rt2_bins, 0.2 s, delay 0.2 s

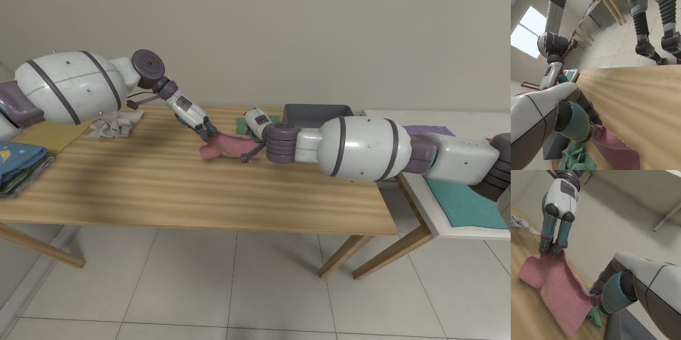R 769 4 956, 52 6 -85, 80 33 51, 0, tips 20 52 151, 28 70 157, 6 58 152. L 767 187 954, 29 -14 -95, 52 86 3, 0, tips 16 -51 153, 29 -66 155, 4 -67 157. Base. Head 0 49. Camera 212 0 1396, 66 0 -75, 0 -100 0

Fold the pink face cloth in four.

0 117 128 117 128 119 127 255 128 128 128 128 128 128 128 128 128 117 128 117 129 118 128 254 128 128 128 128 128 128 128 128 128 128 128 128 128 128
